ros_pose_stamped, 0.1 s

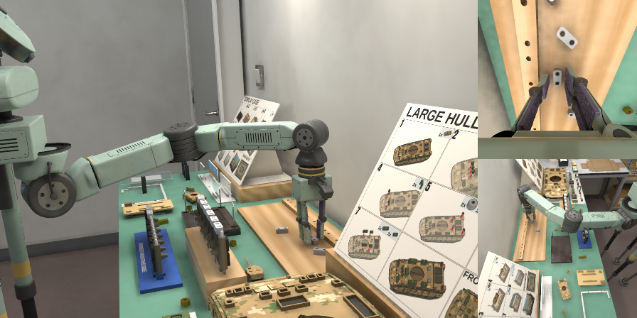R 839 -161 839, 0 0 -100, -100 -5 0, 28. Base. Camera 412 -1143 1275, 24 95 -22, 96 -26 -6
pose: {position: {x: 0.8388, y: -0.1612, z: 0.8388}, orientation: {x: -0.726, y: 0.688, z: 0.002, w: 0.000}}
gripper: {position: 0.0278}
base: {forward: 0.0000, left: 0.0000, turn_left: 0.000}

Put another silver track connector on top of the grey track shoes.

pose: {position: {x: 0.8388, y: -0.1612, z: 0.8368}, orientation: {x: -0.726, y: 0.687, z: 0.002, w: 0.000}}
base: {forward: 0.0000, left: -0.0002, turn_left: 0.000}
